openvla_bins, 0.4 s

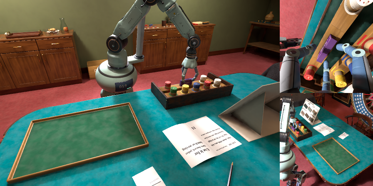R 319 -98 1076, 0 84 55, 31 52 -79, 61, tips 0 -39 147, 33 20 147, -33 19 147. Base. Camera 558, -2 -86 -51

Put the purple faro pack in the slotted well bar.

126 68 100 126 128 128 255 128 103 128 149 140 128 106 141 128 128 128 128
